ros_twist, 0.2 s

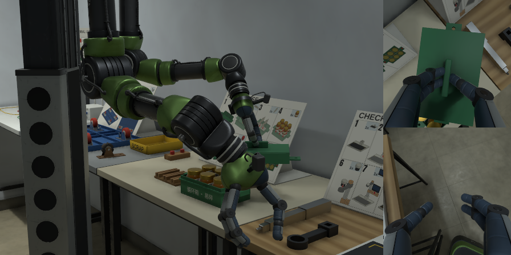R 425 -552 152, 22 -47 -86, -90 -43 0, 53, tips 0 -36 146, 12 35 147, -12 34 147. L 464 73 181, 34 1 -94, -8 -100 -4, 5, tips 0 11 144, 12 -12 147, -12 -12 146. Base. Camera 350 -1375 507, -5 98 -19, 100 5 0

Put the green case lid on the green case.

right_twist: {linear: {x: 0.000, y: 0.000, z: 0.000}, angular: {x: 0.00, y: 0.00, z: 0.00}}
right_gripper: {position: 0.053}
right_thumb: {thumb_x: 0.000, thumb_y: 0.000, thumb_z: 0.000}
right_index: {index_x: 0.000, index_y: 0.000, index_z: 0.000}
right_middle: {middle_x: 0.000, middle_y: 0.000, middle_z: 0.000}
left_twist: {linear: {x: -0.197, y: -0.011, z: -0.021}, angular: {x: 0.04, y: 0.01, z: -1.01}}
left_gripper: {position: 0.000}
left_thumb: {thumb_x: 0.000, thumb_y: 0.000, thumb_z: 0.000}
left_index: {index_x: 0.000, index_y: 0.000, index_z: 0.000}
left_middle: {middle_x: 0.000, middle_y: 0.000, middle_z: 0.000}
cmd_vel: {linear: {x: 0.000, y: 0.000}, angular: {z: 0.00}}
